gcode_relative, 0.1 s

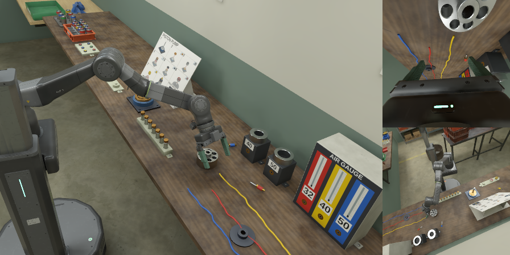R -374 -720 103, -53 -22 -82, 39 -92 0, 110. Base. Camera -1176 -236 911, 74 -33 -58, -35 -93 8

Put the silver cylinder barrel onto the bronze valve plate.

G91 G1 X13.4 Y-0.9 Z-0.3
